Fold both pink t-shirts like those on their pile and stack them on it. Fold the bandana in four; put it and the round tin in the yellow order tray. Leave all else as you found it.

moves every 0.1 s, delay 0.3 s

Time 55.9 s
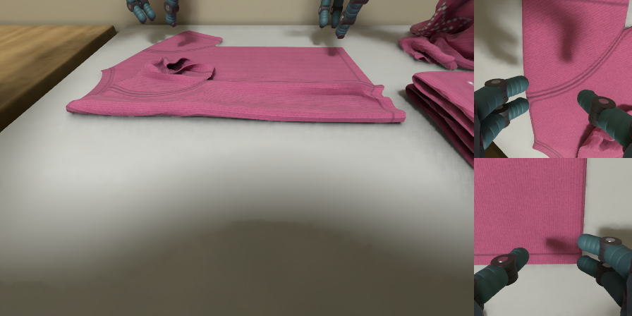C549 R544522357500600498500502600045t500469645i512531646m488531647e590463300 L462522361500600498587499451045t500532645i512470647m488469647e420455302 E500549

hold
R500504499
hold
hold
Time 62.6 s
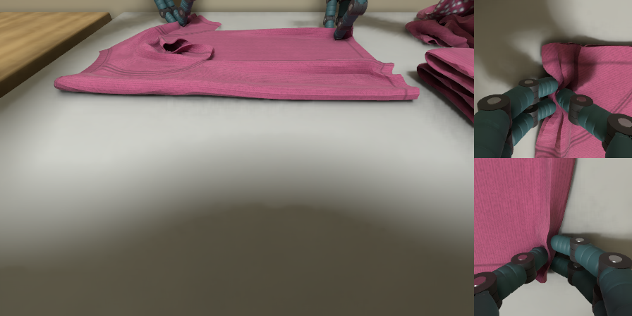C549 R546525358500600500499500600001t500487645i512506648m488504648e592474300 L467527374500600500587500451000t500511646i512496647m488497646e435460307 E500549

Rt500529483i500478487m500475485
Rm500476486
R500503500
hold
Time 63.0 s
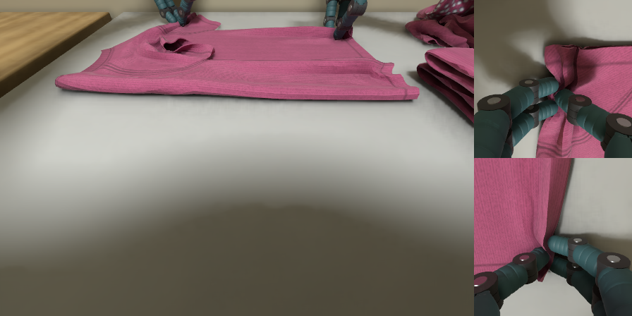C549 R546526358500600500499500600000t500489645i512503646m488502647e592474300 L467527374500600500587500451000t500510645i512497647m488498646e435460307 E500549

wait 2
E500490
E500465
E500434
E500413
E500412
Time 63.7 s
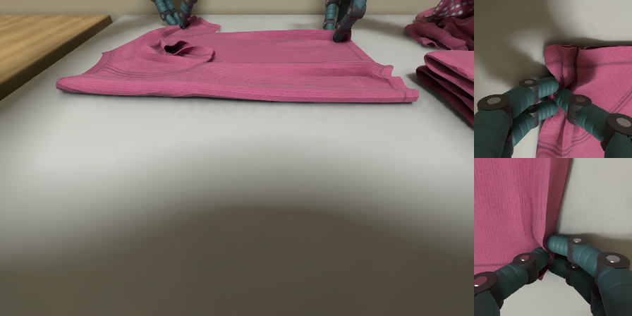C548 R546526358500600500499500600000t500489645i512503646m488501646e592475300 L467527373500600500587500451000t500510645i512497647m488498646e435461307 E500547

E500434
hold
hold
hold
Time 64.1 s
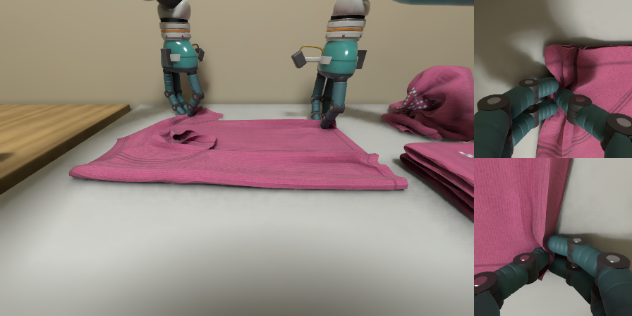C528 R546533354500600500499500600000t500489645i512503646m488501646e592482295 L468534370500600500587500450000t500510645i512497647m488498646e435468303 E500528

hold
hold
hold
L499503500
R500502500 L498500500500501500500
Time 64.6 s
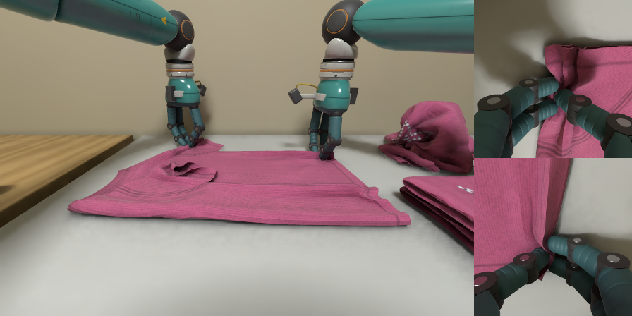C523 R546535353500600500500500600000t500489645i512503646m488501646e592483295 L468536369500600500587500450000t500510645i512497647m488498646e435469303 E500523

R500501500 L498496499500502500500
R500500500 L497491499500503500500
R500499500 L498488498500504500500
R500498499501500500500 L498487498500505501500
R501497499 L498488498499505501500
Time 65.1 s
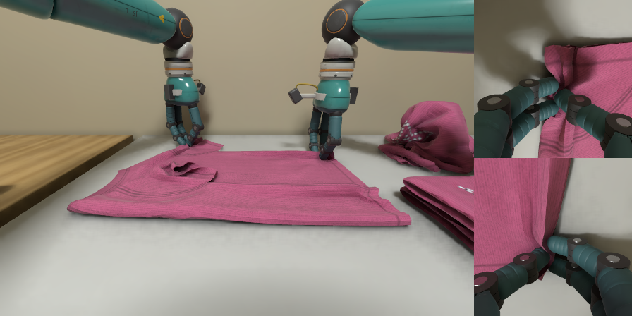C523 R546535353500600500500500600000t500489645i512503646m488501646e592483295 L467535369500600500586500449000t500510645i512497647m488498646e434469303 E500523

R501496500 L498490498499505500500
R500496500501500500500 L498492497500506500500
R500495500 L498492496501507500500
R500495499501500500500 L499492496501508500500
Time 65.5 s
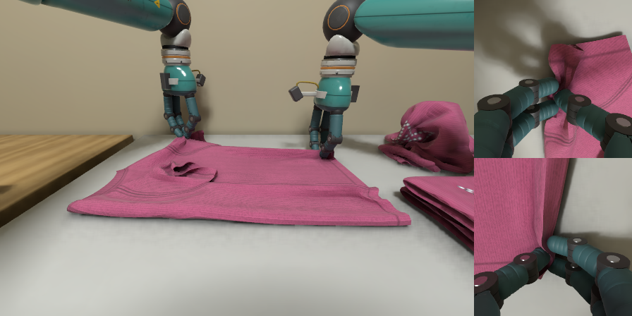C523 R547533353500600501500499600000t500489644i512503646m488501646e593483294 L467529368500600500582500443000t500510645i512497647m488499645e432466303 E500523

R500495499501500500500 L499492496500508500500
R500495499501500500500 L499492496500509501500
R500494499501500500500 L499492495500510501500
R500493497501500500500 L499493495500510500500
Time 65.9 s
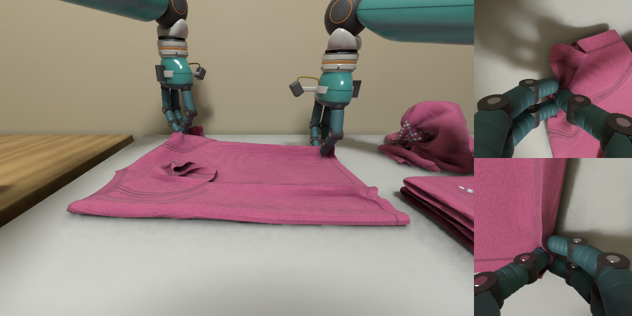C523 R546531353500600503500497600000t500489644i512503646m488501646e594482294 L466526366500600501575501434000t500510645i512497647m488499645e428464302 E500523

R499493496502500500500 L499493494501510500500
R499493496 L499494493501510500500
R500494495501500500500 L499495493500511500500
R500494495501500500500 L500495493500511501500
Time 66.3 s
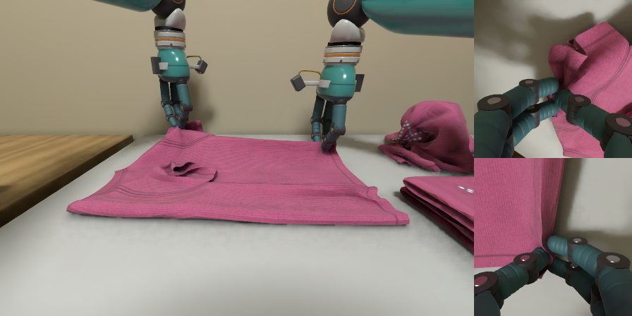C523 R546528352500600505500495600000t500489644i512503646m488501646e595481294 L466522364499600502565502424000t500510645i512497647m488499645e425462301 E500523

R500496494501500500500 L499495493501511501500
R500496494501500500500 L499495492501511500500
R500496494502500500500 L499496491500511500500
R500496494 L499495491500510501500
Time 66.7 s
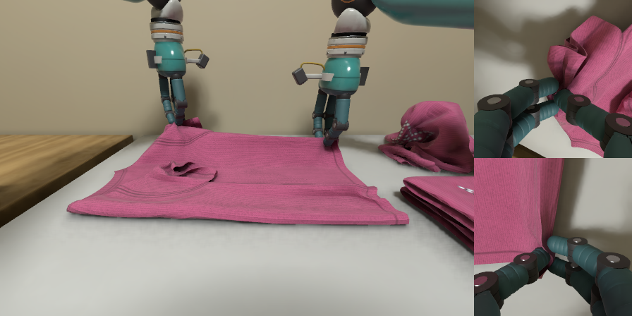C523 R546525350500600507500493600000t500490644i512503646m488501646e597481293 L465520361499600503551503414000t500509645i512497647m488499645e421460301 E500523

R500496493501500500500 L499495490500510501500
R500496493501500500500 L499495489501511500500
R500497493501500500500 L499496488501511500500
R501497492502500500500 L499496488500511500500
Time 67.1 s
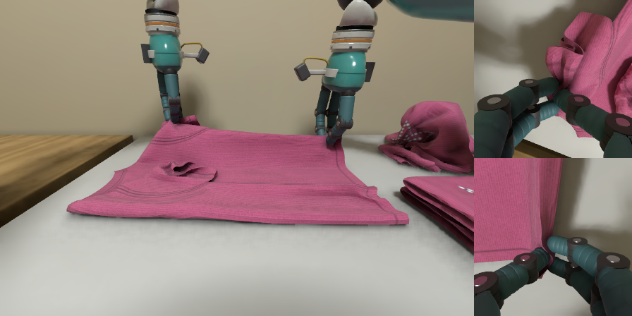C523 R546524347500600509500491600000t500490644i512503646m488501646e599480292 L465518357499600504537505407000t500509645i512497647m488499645e417459299 E500523

R501497492 L500496487500511501500
R500498492501500500500 L500496487500511501500
R500499492501500500500 L500497487500511500500
R500499492501500500500 L499498488501510500500
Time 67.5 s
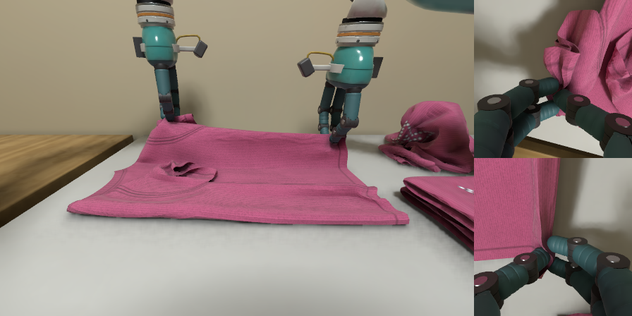C523 R546522344500599512500488599000t500490644i512503646m488501646e602480290 L465516352499600506521506402000t500509645i512497647m488499645e412458297 E500523

R500499493502500500500 L499499488501511501500
R500500492 L500500487501511501500
R500501492501500500500 L500501487501510501500
R501502492 L499502487501511501500
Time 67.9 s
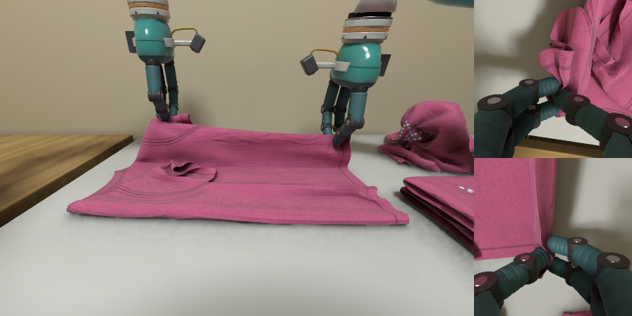C523 R546521340500599514500486599000t500490644i512503646m488501646e604480289 L465515346500600507505507400000t500509645i512497647m488500645e408457296 E500523

R501502493502500500500 L499503487501511502500
R500503492 L500504486501511502500
R500503492501500500500 L500505486501510501500
R500503492501500499500 L499505486501510501500
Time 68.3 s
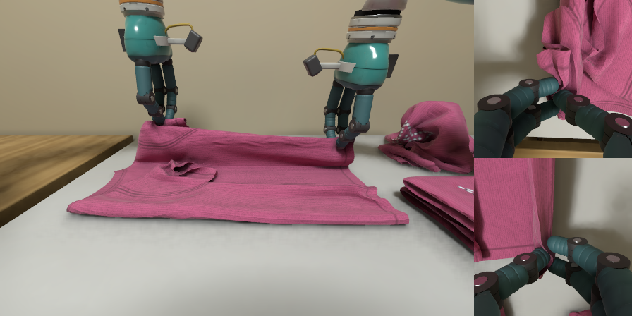C523 R546522337500599516500484599000t500490644i512503646m488501646e606481287 L465515340499600509488509401000t500509645i512497647m488500645e404457294 E500523

R500503493502500499500 L499505487501511502500
R501504493 L499506488501511502500
R501504493501500500500 L500506489501511502500
R501504494501500500500 L500506489501511501500
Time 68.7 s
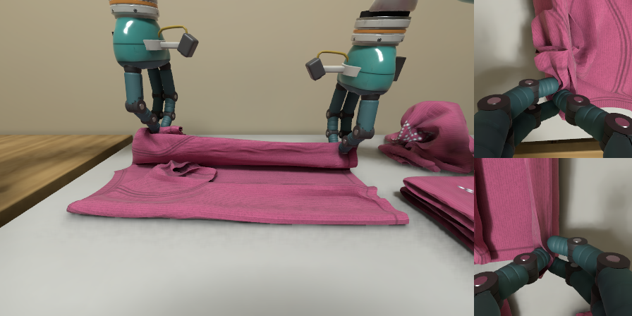C523 R546523334500598518500482598000t500490644i512503646m488501646e608482286 L465517334499599511473511404000t500509645i512497647m488500645e401457292 E500523

R500504494502500500500 L500507490501510501500
R500505494 L499507491501510502500
R500505495501500500500 L499506492501510502500
R500505496501500500500 L500507493501509501500
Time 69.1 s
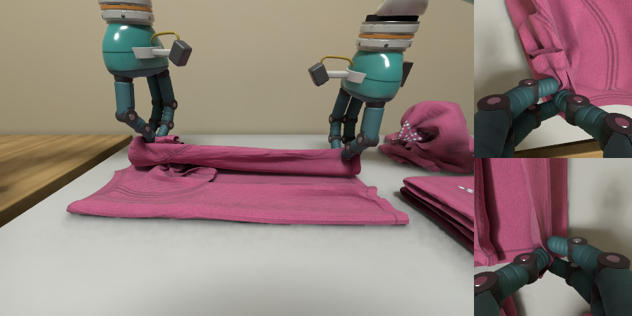C523 R546525331500598521500479598000t500490644i512503646m488501646e610483284 L465520329499599513457511410000t500508645i512497647m488500645e399458291 E500523

R500505496501500500500 L500507493501508501500
R501504496501500500500 L499507494501508501500
R501504497501500500500 L499507495500508501500
R501504497501500500500 L500507495500507501500m500516490
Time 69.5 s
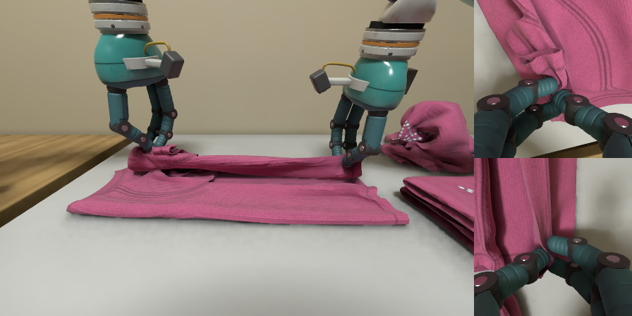C523 R546527329500597523500477597000t500490644i512503646m488501646e611484283 L465523326499599515445512417000t500508645i512496647m488502644e397459290 E500523

R500504497 L500506496501506501500
R500504498501500500500 L499505497501505501500
R500503498 L499504497500505501500
R501503498 L500504497500504501500
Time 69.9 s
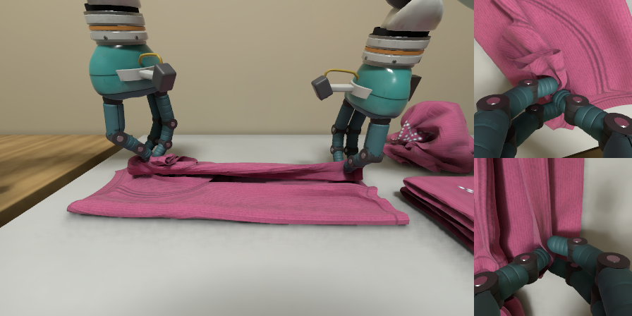C523 R546529327500597524500476597000t500490644i512503646m488501646e612485281 L465526323500599516436512424000t500508645i512496647m488503644e396460289 E500523

L500504498501503501500
R500502499501500500500 L500503499501503500500
L499502499500502500500
hold
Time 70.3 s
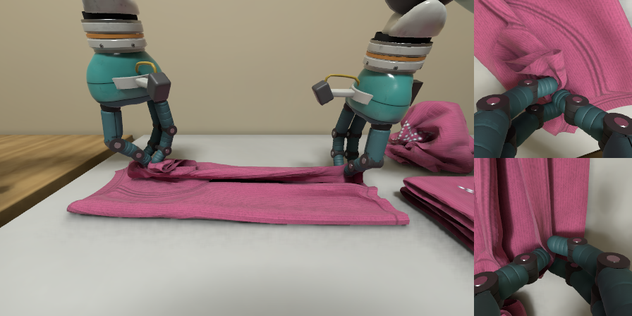C523 R546530327500597525500475597000t500490644i512503646m488501646e612486281 L465527322499599517431512429000t500508645i512496647m488503644e395461289 E500523

L500500500
hold
hold
L500499499
L500498498500502500500
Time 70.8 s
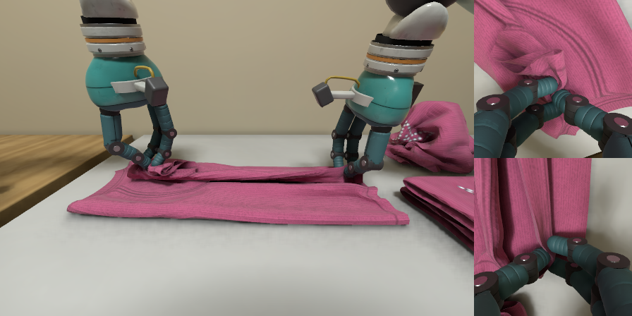C523 R546530326500597526500474597000t500490644i512503646m488501646e613486280 L465528322500599517429512430000t500508645i512496647m488503644e395461288 E500523

L499496496500503501500
L499496495500503501500
L500497495500504501500
L500498494500504501500
L500499493500504501500
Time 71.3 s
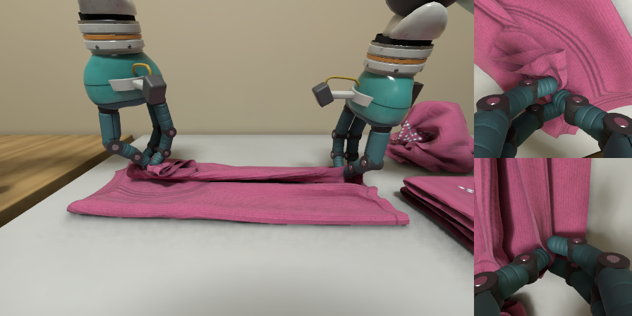C523 R546530327500597526500474597000t500490644i512503646m488501646e613486280 L465527321500599517428512432000t500507645i512496647m488503644e395461288 E500523

L500500493500504501500
L500501493500504501500
L500502493500504501500i500525486
L499503493500504501500
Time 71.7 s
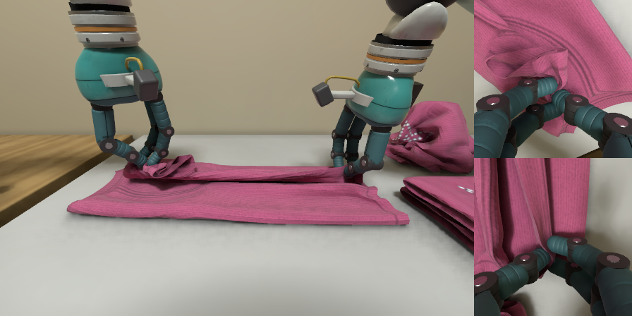C523 R546530327500597526500474597000t500490644i512503646m488501646e613486280 L465526318500598517424511436000t500507645i512496647m488503644e394460288 E500523

L499503493500504501500
L500503494
L500502496500502500500
hold
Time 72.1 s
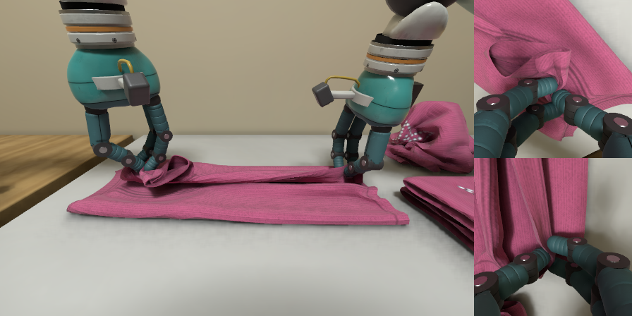C523 R546530326500597526500474597000t500490644i512503646m488501646e613486280 L465527315500598518420510441000t500507645i512496647m488504644e394460287 E500523

L500501500
hold
hold
hold
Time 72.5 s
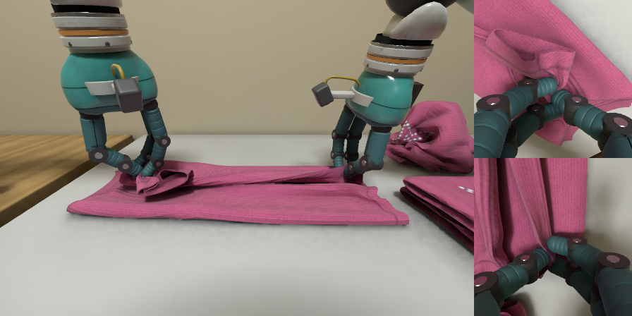C523 R546530326500597526500474597000t500490644i512503646m488501646e613486280 L465528314500598518418510443000t500507644i512496647m488504644e393461287 E500523

hold
R501499501 L500498501499499500500
R501498501499500500500 L500496502499497500500
R500497502 L499494503500496500500e502493501
R500496503499500500500e499495503 L499493504500495500500
R500495503499500500500e499494503 L499492506499493499500
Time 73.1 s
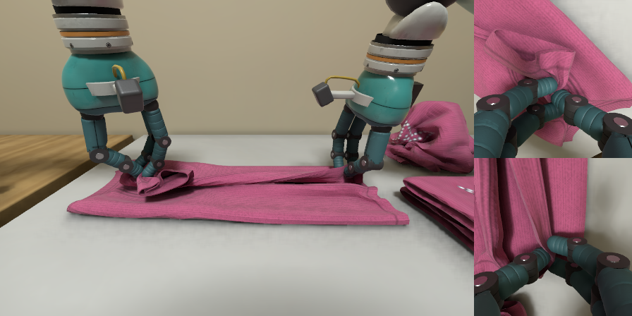C523 R546530327500597526500474597000t500490644i512503646m488501646e613486280 L465528314500599517419510443000t500507645i512496647m488504643e393461287 E500523

R501494504499500500500 L500491507499492499500
R501495504498500500500 L500491508498491499500
R500495505 L500491510498490499500
R500494506499500500500 L500491511499489499500
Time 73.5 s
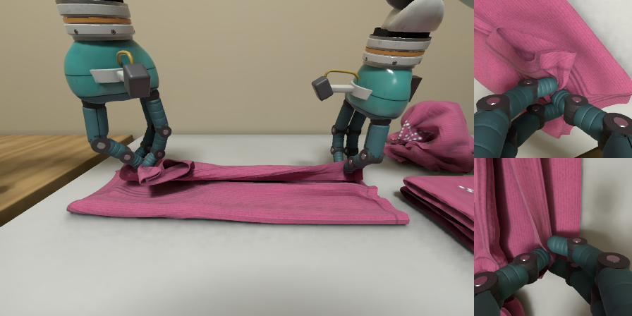C523 R546528328500597524500476597000t500490644i512503646m488501646e612484281 L465525316500599517424510436000t500507644i512496647m488504643e394458287 E500523

R500495507498500500500 L500491512499489499500
R501496507498500500500 L500492513498489499500
R501497508498500500500 L500494514498489499500
R500496508 L500495515499488498500
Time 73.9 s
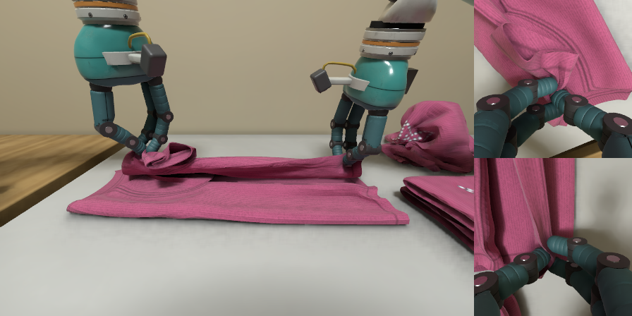C523 R546526330500598522500478598000t500490644i512503646m488501646e611483283 L465521320499599514434510425000t500507644i512496647m488504643e395457288 E500523

R500497508499500500500 L500496516499488498500
R500497509498500500500 L500497517499488499500
R500498510 L500497518499488499500
R500498510498500500500 L500497519498488499500
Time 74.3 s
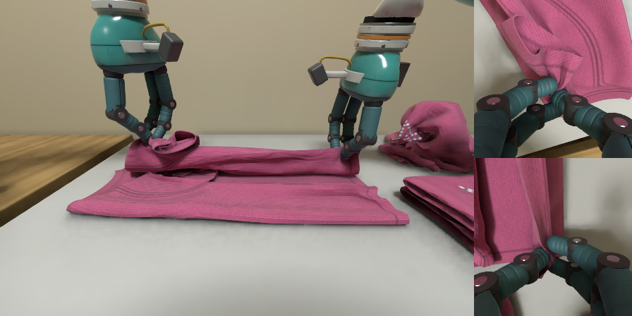C523 R546524333500598519500481598000t500490644i512503646m488501646e609482285 L465518326499599512448509415000t500507644i512496647m488504643e398456290 E500523

R500498509 L500497520498489498500
R500499509498500500500 L500498520499489498500
R500499509 L501498519499488499500
R501500509498500499500 L501499519499488499500
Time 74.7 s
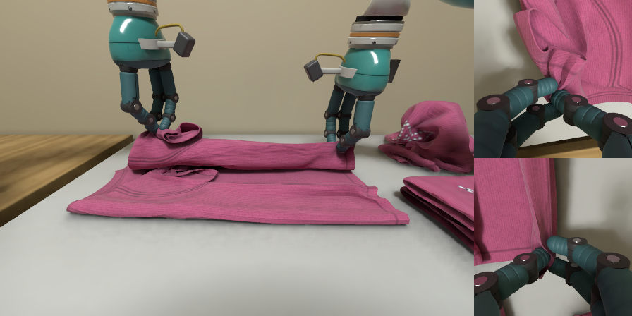C523 R546523337500599516500484599000t500490644i512503646m488501646e607481287 L465517334499600509465508407000t500507644i512496647m488504643e401457292 E500523

R501501509 L500501518499488499500
R500502508499500500500 L500503518498488500500
R500502508499500500500 L501504518498488500500
R500502508498500500500 L501506518499489500500
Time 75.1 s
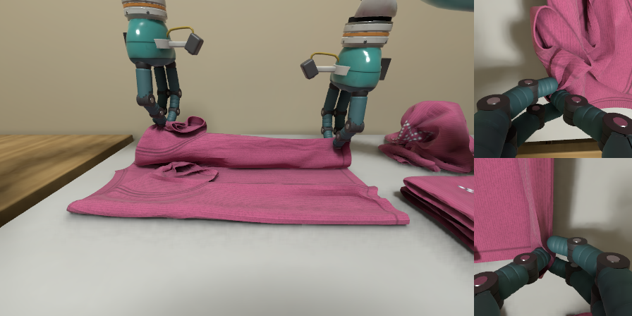C523 R546523341500599513500487599000t500490644i512503646m488501646e604481289 L465516342500600506482506402000t500507644i512496647m488504643e406457295 E500523

R500503508498500500500 L500507519499489500500
R500504508 L501508518499489500500
R500504508499500500500 L501509516499490500500
R500504506498500500500 L501508514499491499500
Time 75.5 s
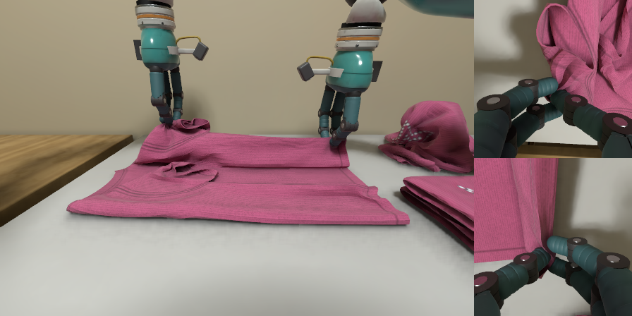C523 R546524344501599511500489599000t500490644i512503646m488501646e601481290 L465518350499600503500503400000t500506644i512496647m488504643e412459297 E500523

R500504505 L501508513499492499500
R500503505 L501508511499493500500
R501503505500500500500 L500507509500494500500
R500502503499500500500 L500505508500495500500
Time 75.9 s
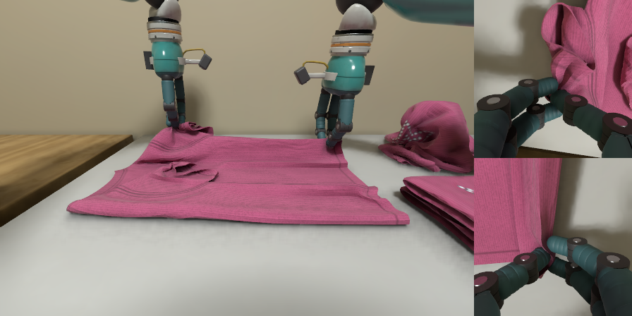C523 R546526347501600508500492600000t500490644i512503646m488501646e599481292 L466521357499600501515501401000t500506644i512496647m488504643e419461300 E500523

R500502502 L500504506500496500500
L501502503
L500501501
R500500500
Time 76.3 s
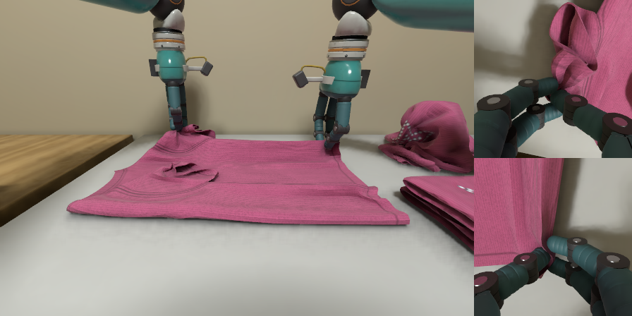C523 R546527349500600507500493600000t500490644i512503646m488501646e597481293 L466524362500600500524500403000t500506644i512496647m488504643e424463301 E500523

hold
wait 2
R500499499 L500498498500501500500
R500498498 L500496497500503500500
R500497497501500500500 L499494495501504501500
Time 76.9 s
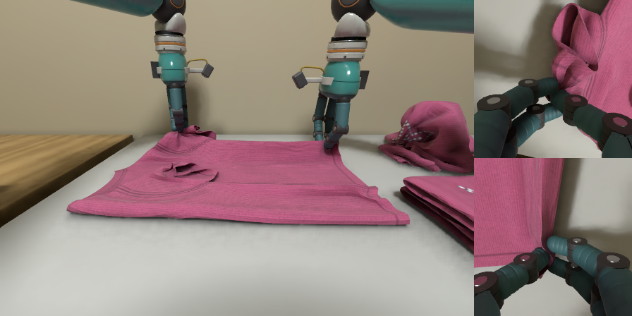C523 R546527350500600507500493600000t500490644i512503646m488501646e597481293 L466525363500600500526500403000t500506644i512497647m488504643e424463301 E500523

R500497496 L498494494501505501500
R500497496501500500500 L498493492501506500500
R500496495502500500500 L499492491501507500500
R500496494 L499492489501509500500
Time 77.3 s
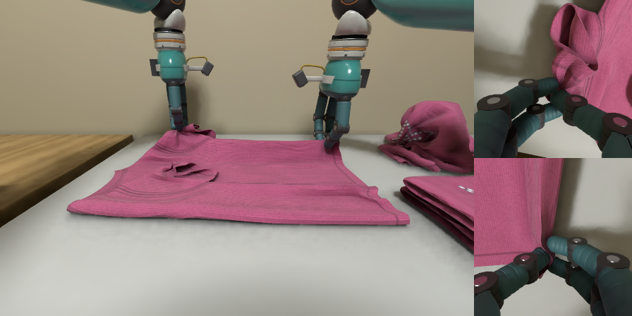C523 R546527349500600507500493600000t500490644i512503646m488501646e598481292 L466523361499600501522501402000t500506644i512496647m488504643e423462301 E500523

R500497493502500500500 L498492487501510500500
R500498492 L498494484501510500500
R500498491502500500500 L498495483502510500500
R500497491502499500500 L498495482502510501500
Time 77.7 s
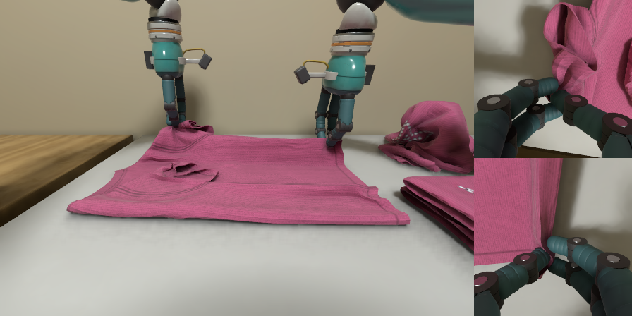C523 R546525347500600510500490600000t500490644i512503646m488501646e600481291 L465520357499600502511502401000t500506644i512496647m488504643e418461300 E500523

R500498491502499500500 L498495481501510501500
R500499491502500500500 L498497481501511500500
R500499491 L498499482501511500500
R500500491502500500500 L498500483501511501500
